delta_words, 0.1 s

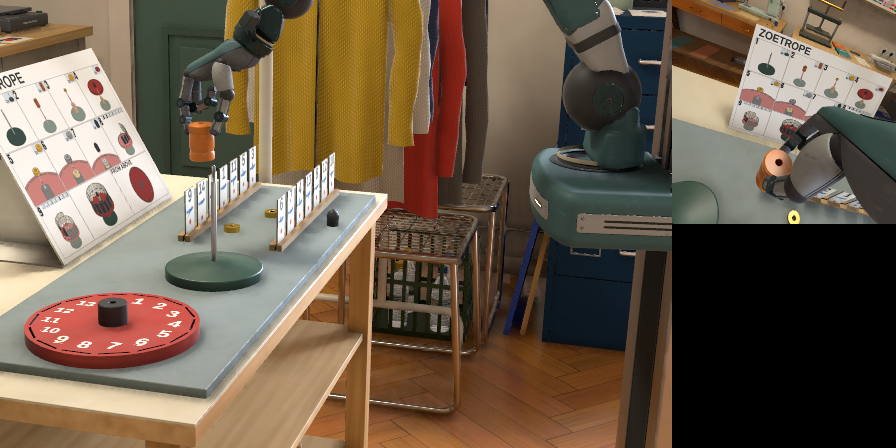R -193 340 1656, -10 94 -33, -88 7 47, 18, tips 15 24 124, 15 70 125, 6 44 63. Camera 541, 1 28 96, 100 -2 0

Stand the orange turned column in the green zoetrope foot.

R right 13 up 19 near 58 ccw 6 close 15t501509498i501490498m500500500
